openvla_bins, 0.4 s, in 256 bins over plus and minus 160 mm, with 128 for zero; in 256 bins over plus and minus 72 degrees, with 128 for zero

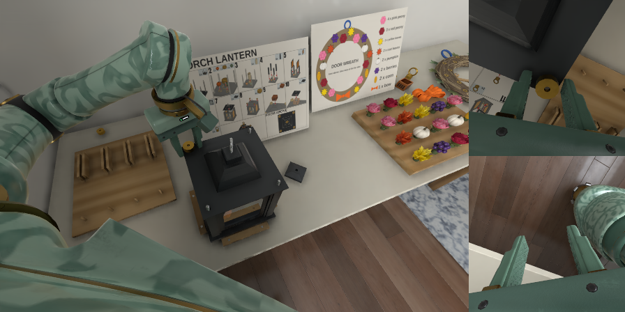R 428 225 297, 0 57 82, -51 71 -49, 48. L -104 -22 464, 0 58 81, -82 46 -33, 36. Base. Head 24 55. Camera 573, 0 -57 -82

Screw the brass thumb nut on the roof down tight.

128 128 128 128 128 128 112 128 128 129 128 88 72 85 128 128 128 128 128
